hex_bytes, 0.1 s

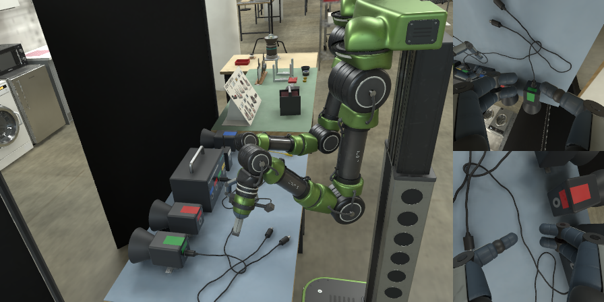R -47 839 1086, -51 84 -19, -81 -39 45, 31, tips 0 -25 130, 12 24 131, -12 24 131. L -31 722 833, -16 92 35, -31 29 -90, 32, tips 0 25 130, 12 -24 130, -12 -24 130. Base. Camera 983, -5 49 87, 99 10 0

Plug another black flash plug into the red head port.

80569C82F88E720897BFB8008008008008008008008008008468F67587EA7F380CBF8800800800800800800800800800800800800
